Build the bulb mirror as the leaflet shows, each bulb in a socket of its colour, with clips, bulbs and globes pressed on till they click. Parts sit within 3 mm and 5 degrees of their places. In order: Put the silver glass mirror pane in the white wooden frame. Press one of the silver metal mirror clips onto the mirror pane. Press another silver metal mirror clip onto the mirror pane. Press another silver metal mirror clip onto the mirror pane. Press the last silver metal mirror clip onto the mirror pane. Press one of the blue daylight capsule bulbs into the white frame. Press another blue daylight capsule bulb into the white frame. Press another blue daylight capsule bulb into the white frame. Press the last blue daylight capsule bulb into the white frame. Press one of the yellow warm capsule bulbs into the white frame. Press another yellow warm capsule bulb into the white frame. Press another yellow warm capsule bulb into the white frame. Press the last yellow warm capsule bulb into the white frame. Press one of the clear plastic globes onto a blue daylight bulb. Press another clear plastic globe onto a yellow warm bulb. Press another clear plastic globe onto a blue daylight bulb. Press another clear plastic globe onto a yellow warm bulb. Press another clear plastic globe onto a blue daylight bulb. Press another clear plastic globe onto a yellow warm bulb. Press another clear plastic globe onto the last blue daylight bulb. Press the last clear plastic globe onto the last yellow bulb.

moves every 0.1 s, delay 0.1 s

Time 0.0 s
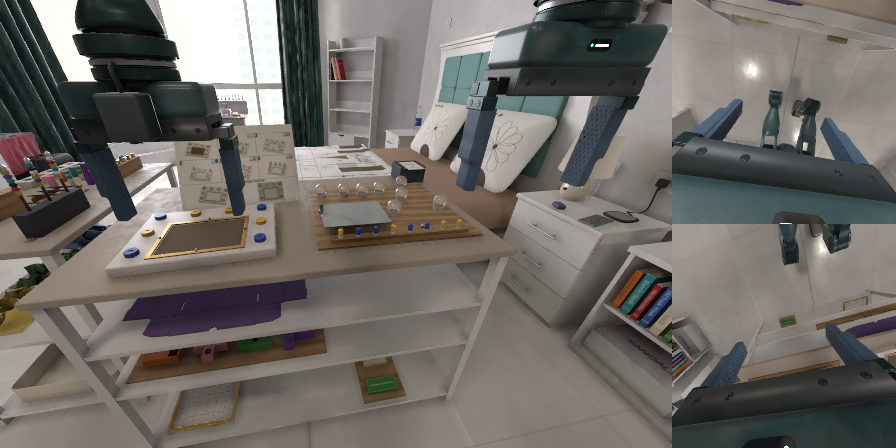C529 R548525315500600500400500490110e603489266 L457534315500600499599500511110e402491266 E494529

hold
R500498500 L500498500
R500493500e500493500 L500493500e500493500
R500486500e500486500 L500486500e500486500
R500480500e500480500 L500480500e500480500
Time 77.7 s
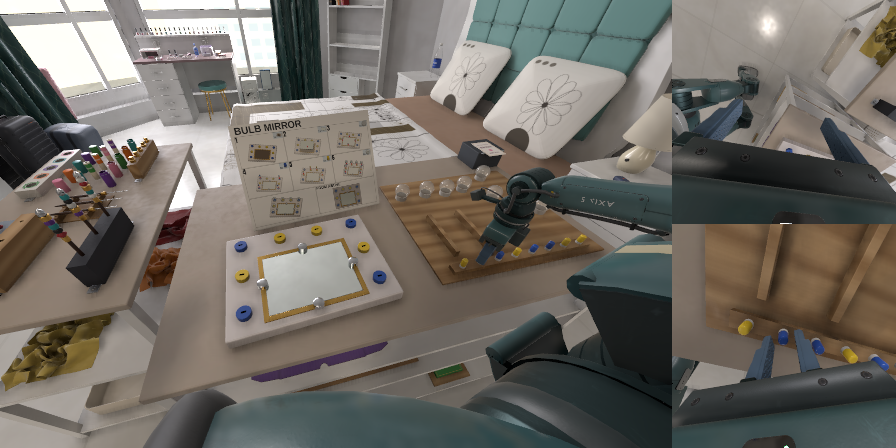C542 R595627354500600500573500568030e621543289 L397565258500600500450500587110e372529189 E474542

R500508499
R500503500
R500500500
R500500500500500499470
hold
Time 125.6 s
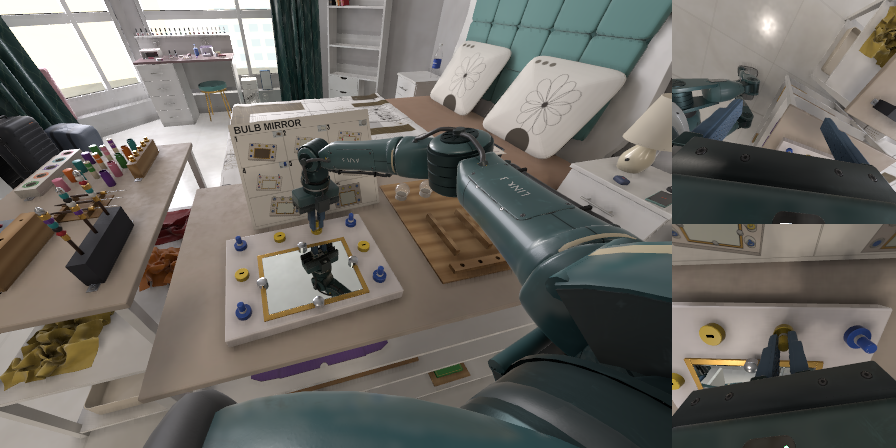C542 R489623382499600501586501551013e546548338 L397564258500600500450500587110e372529190 E474542

hold
hold
R501509501
R500502502499500499515
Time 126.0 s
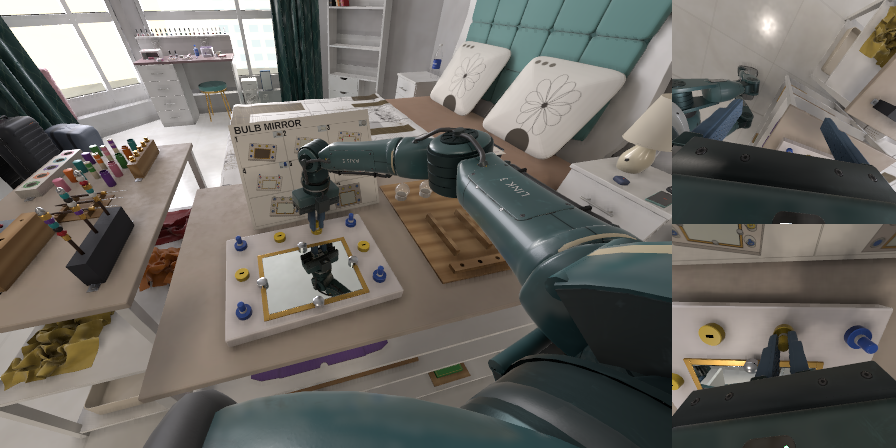C542 R489623382499600501586500551013e546548338 L397565258500600500450500587110e372529190 E474542

R500500502
hold
hold
hold
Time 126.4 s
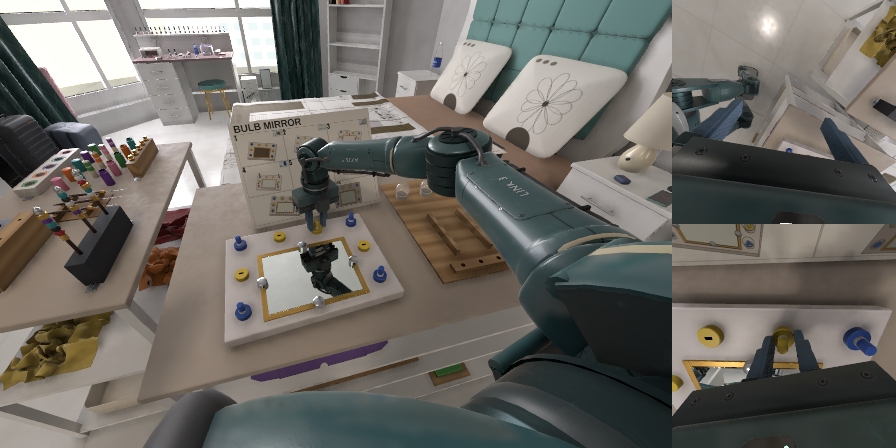C542 R489623382500600500586500551028e545547337 L397564258500600500450500587110e372528189 E474542

hold
R500486500
R505473499
R523472496
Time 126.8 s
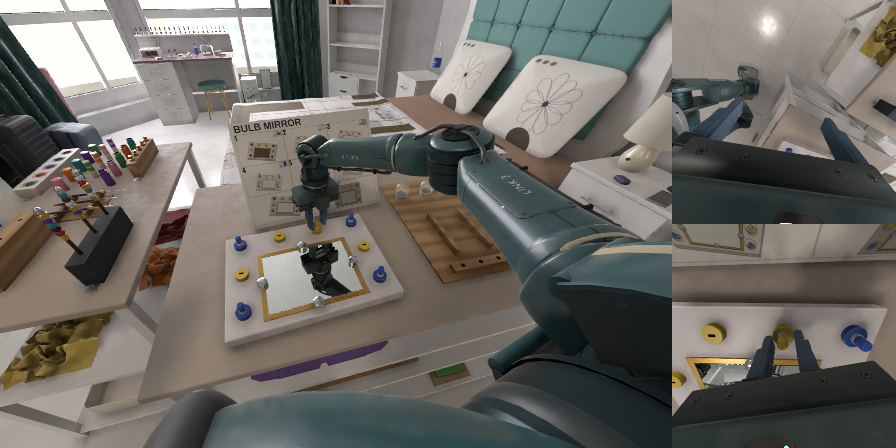C542 R489619382500600500586500551028e546547337 L397564258500600500450500587110e372528189 E474542

R544483493500501500503
R555492492
R556497491500501500500
R557500491
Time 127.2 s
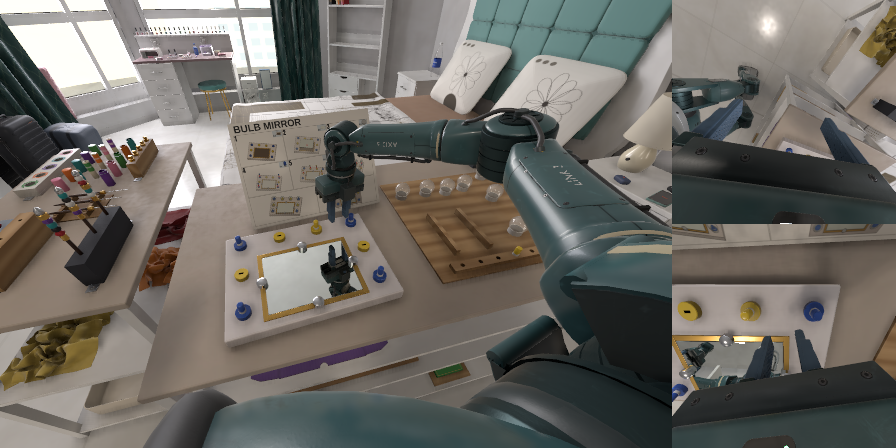C542 R507613379499600500587500550031e563541336 L397564257500600500450500587110e372528189 E474542

R558501491500501500500
R557500491e546496480
R558500491500501499500
R557500491
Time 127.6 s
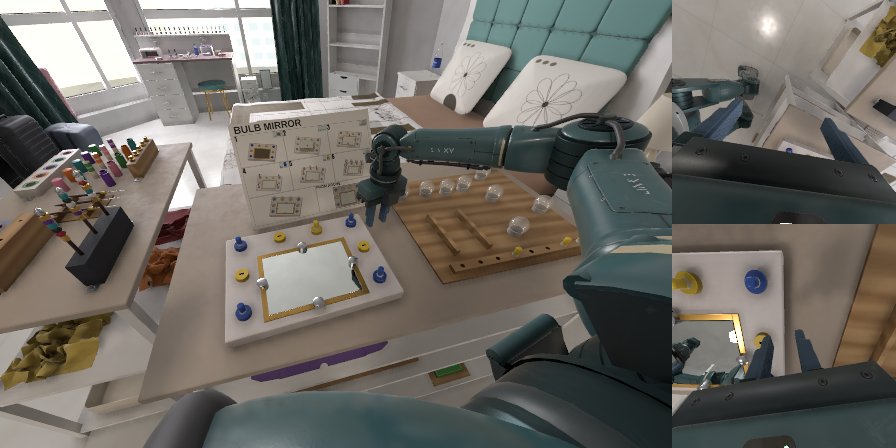C542 R531613375499600501587500549031e585541329 L397565258500600500450500586110e372529189 E474542

R558502491500501499500
R557500492500501500500
R557500492500501500500
R558500491500501500500
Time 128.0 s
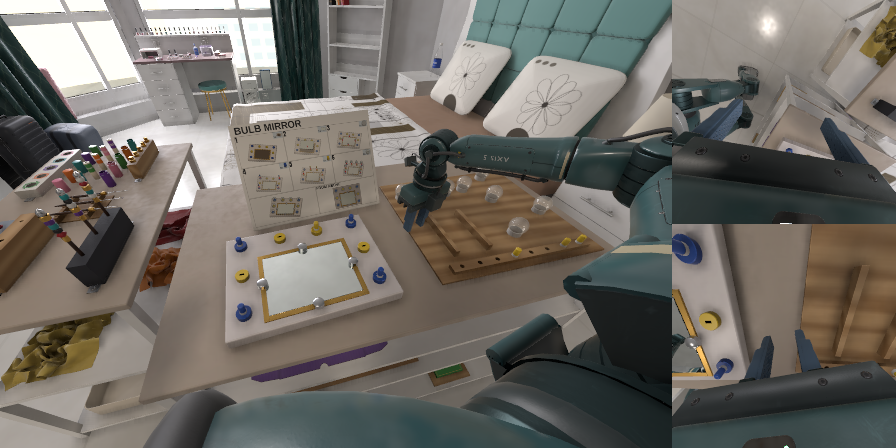C542 R555614371499600501588500548031e602541317 L397565257500600500450500587110e372529189 E474542

R557501491500501499500
R557500491500501499500
R558500491500502499500
R558500491e517505471
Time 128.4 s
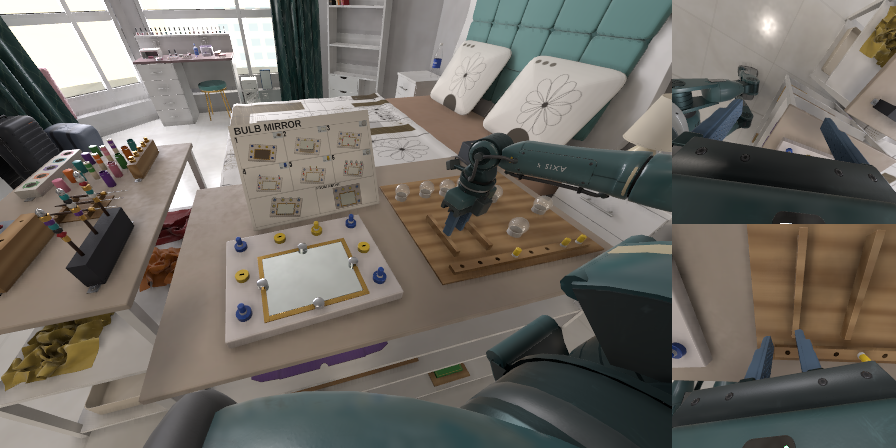C542 R579614366500600501589500547031e613542304 L397565258500600500450500586110e372529189 E474542

R557501492e514505473
R557500492500501500500e511504476
R557500491e509501478
R552503492500501499500e506502483
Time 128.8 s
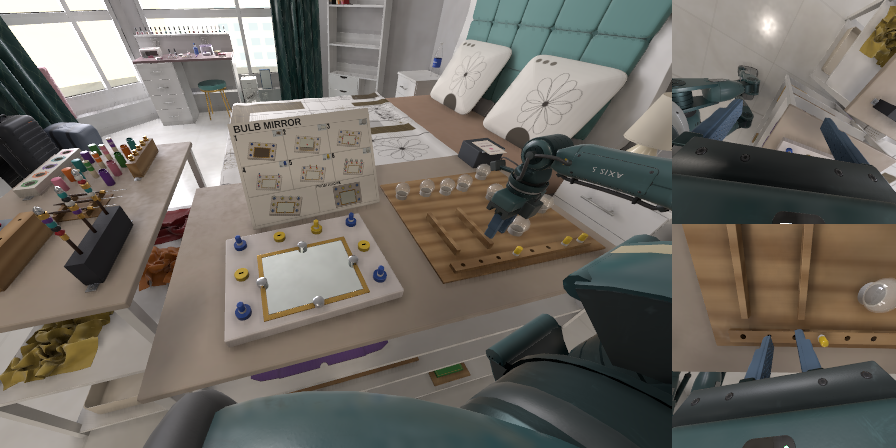C542 R603612362499600500589501545031e620542292 L397564258500600500450500587110e372528189 E474542

R543506493500501499500
R529509496
R517511497
R507507500
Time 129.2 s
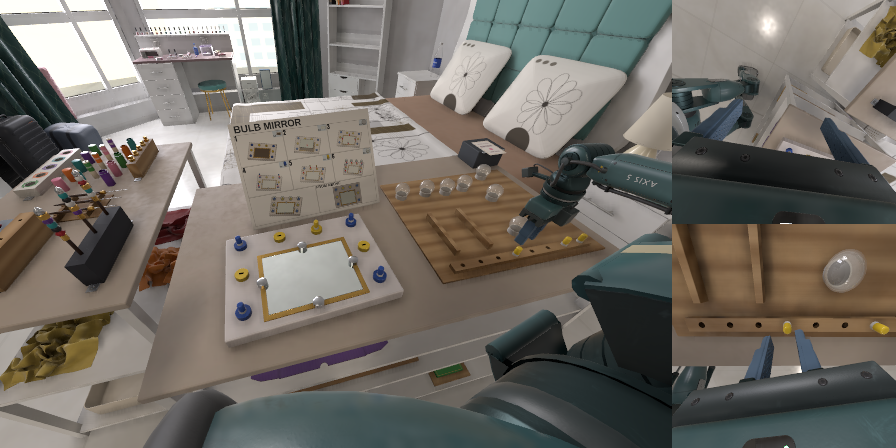C542 R619615360499600500590501544031e622543287 L397564258500600500450500587110e372529189 E474542

R502503500
hold
hold
hold
R500512500
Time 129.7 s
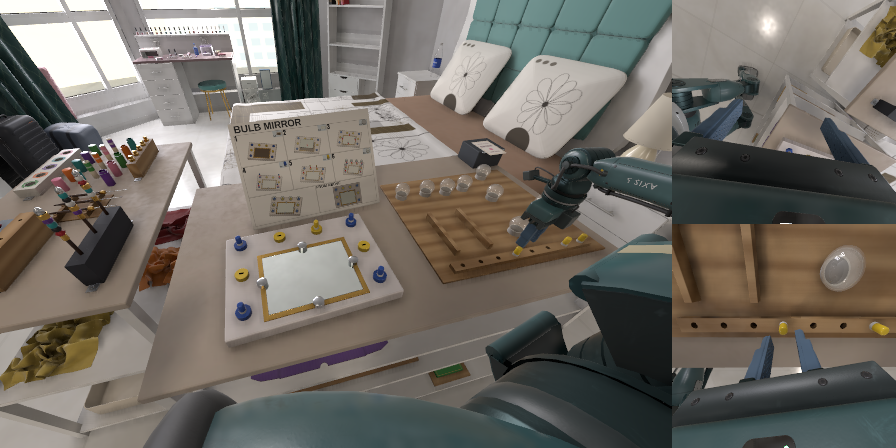C542 R620617359500600500590500544031e622543287 L397564258500600500450500587110e372529189 E474542

R499523500
R499528500500501500500
R499525500
R499515500
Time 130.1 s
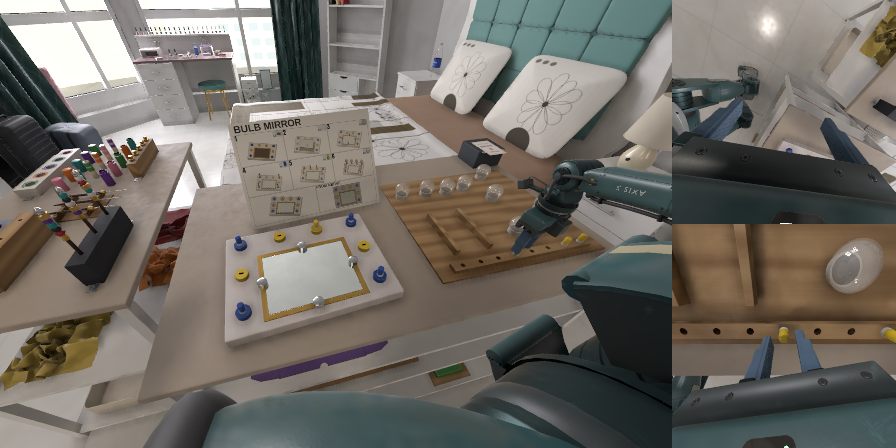C542 R620624359500600500590500544031e621542289 L397564257500600500450500587110e372529189 E474542

R500505500
hold
R500500500500500500469
hold
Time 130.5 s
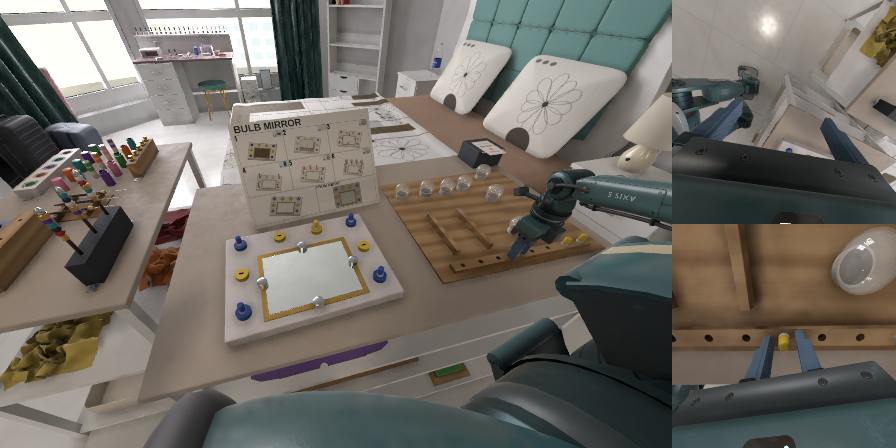C542 R620628359500600500590500543031e620542291 L397564258500600500450500587110e372529189 E474542

hold
hold
hold
hold
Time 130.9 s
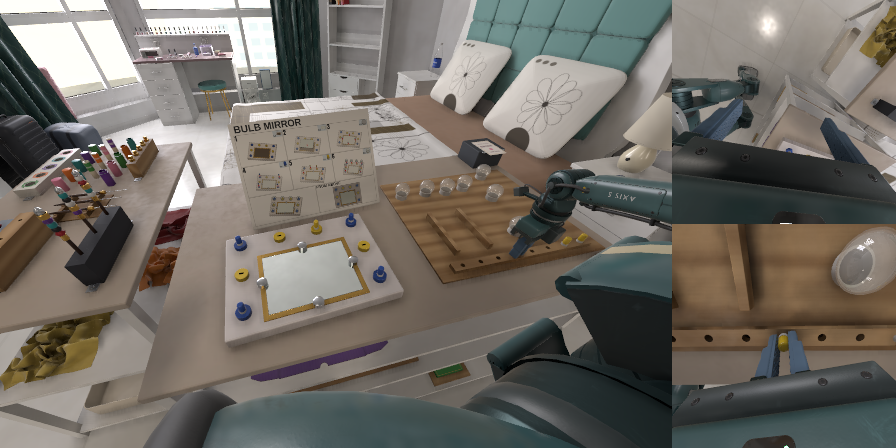C542 R620628359500600500590500543013e620542291 L397564258500600500450500587110e372529189 E474542

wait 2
R500486500
R498471500
R488462501
R474464502
